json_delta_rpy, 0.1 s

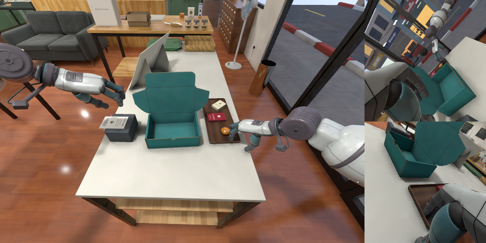R 595 -269 825, 2 2 -100, 74 67 3, 59, tips 22 25 155, 29 102 157, 6 108 155. L 638 263 1026, 34 -22 -91, -8 96 -26, 40, tips 22 -28 153, 30 -88 155, 6 -88 154. Base. Head 0 47. Camera 221 0 1373, 68 0 -73, 0 -100 0

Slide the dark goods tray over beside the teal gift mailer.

{"right": {"position": {"x": 1.1, "y": -0.2, "z": 9.7}, "grip": 0.54}}
